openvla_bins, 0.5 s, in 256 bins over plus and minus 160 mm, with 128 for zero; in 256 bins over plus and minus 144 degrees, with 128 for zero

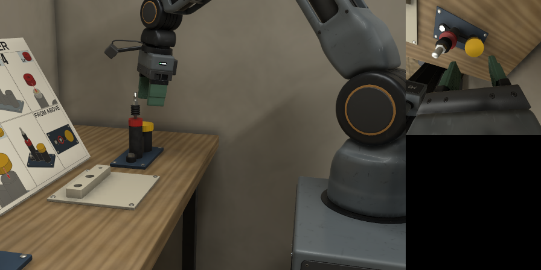R -120 -88 1033, -15 95 27, -42 -31 85, 57. Camera 318, 3 -97 -25

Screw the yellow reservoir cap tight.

156 84 93 131 124 145 255
